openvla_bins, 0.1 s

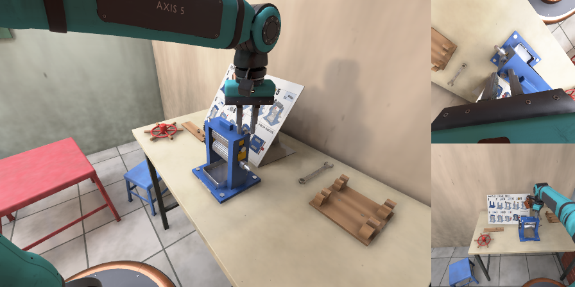R 79 -39 512, 1 84 54, -100 0 2, 23. Camera 448, -1 -84 -54

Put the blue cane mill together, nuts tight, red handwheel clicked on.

128 128 128 127 93 105 54
